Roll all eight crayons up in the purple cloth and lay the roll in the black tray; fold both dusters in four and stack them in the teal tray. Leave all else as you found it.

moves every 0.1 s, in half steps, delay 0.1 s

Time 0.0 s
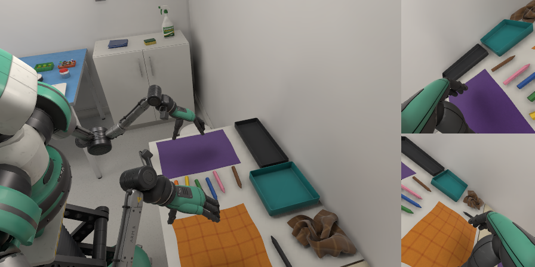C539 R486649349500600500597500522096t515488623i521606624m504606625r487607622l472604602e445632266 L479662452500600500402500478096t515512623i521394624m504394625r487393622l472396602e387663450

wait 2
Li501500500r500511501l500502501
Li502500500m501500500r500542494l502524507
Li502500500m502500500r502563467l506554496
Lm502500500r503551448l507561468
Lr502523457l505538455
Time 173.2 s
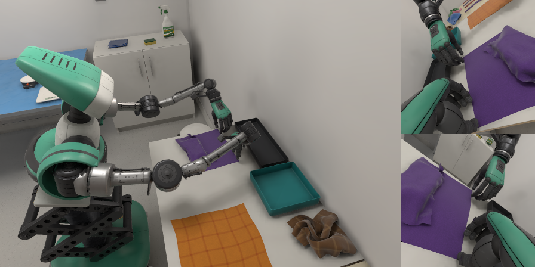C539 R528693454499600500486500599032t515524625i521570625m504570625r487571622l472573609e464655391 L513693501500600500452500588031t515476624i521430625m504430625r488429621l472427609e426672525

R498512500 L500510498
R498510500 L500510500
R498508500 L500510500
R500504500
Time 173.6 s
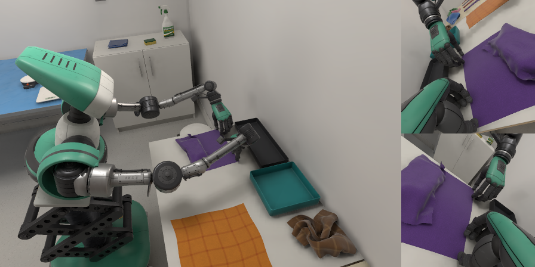C539 R528696454499600500486500599032t515524625i521570625m504570625r487571622l472573609e464657390 L513695500500600500453500588031t515476624i521430625m504430625r488429621l472427609e426673524

hold
hold
R501504502t500502500i500498500m500498500r500498500l500498500 L500506500t501498500i500501500m500502500r500502500l500502500
R501504504t500508498i500496499m500498499r500494500l500494500 L500504498t501491498i500503499r500506500l500506500
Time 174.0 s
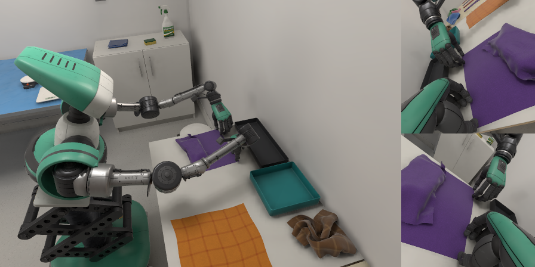C539 R528696454499600500486500599032t515524625i521570625m504570625r487571622l472573609e464657391 L513695500500600500453500588031t515476624i521430625m504430625r488429621l472427609e426673524

R501504506t501518495i500491498m500495498r500494500l500494500 L503504497t502481495i500509498m500505499
Rt503527491i500487496m500493498l500495500 L503502495t503473491i500514497m500507498
R499502504t502522492i500488496r500498500 L503502497t502479492m500506498r500502500l500502500
R499502504i500491497m500495499r500497500l500497500 L501500496t501487495i499509497m500506498r500503500l500503500
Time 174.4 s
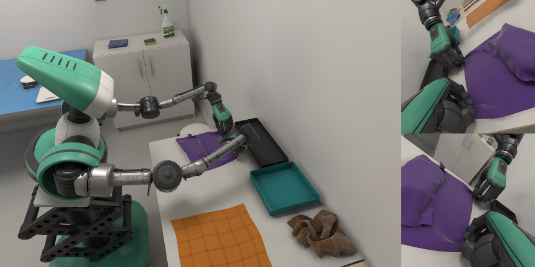C539 R528697455499600500486500599008t516540620i521562624m504565624r487565622l472567609e464657391 L514695499500600500453500588007t517459620i521438623m504435624r488435621l472433609e427673524

R499500506t501506498i499494499m500496499r500496500l500497500 L501500496i499507498m500504499r500504500l500504500
R499498506i499493499l500497500 L501500496t501492498i499508498m500504500r500504500l500504500
Rt501507498i499492498m500497500r500497500l500497500 L503500497t501492497i500510497r500503500l500504500
R499500504t501505498i500493498r500497500l500497500 L503500495t501491497i500511497m500503500r500503500
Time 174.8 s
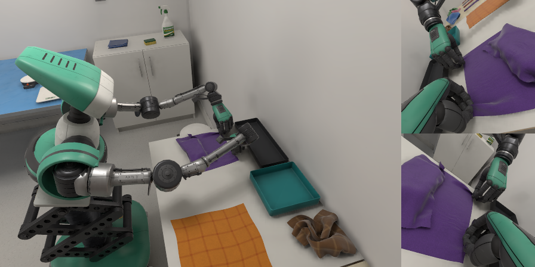C539 R528697457499600500486500599000t517549618i520557623m504559622r487561622l472563609e464657392 L514695498500600500453500588000t516452618i520440624m504442623r488440621l472438609e427673523

R499500506t499488506i501502502m500501503r500495500l500495500 L501500494t501490496i500512497m500503500r500503500l501503500
Rt499489506m500500502r500495500l500494500 L501502496t501489496i499512496r500503500
R499500504t499492505i500500502m500499502r500495500l500494500 L501502496t501488495i499513496m500503500r500503500l500503500
Rt499499502i500499501m500496501r500495500l501494500 L503502497i499514495r500503500l500503500
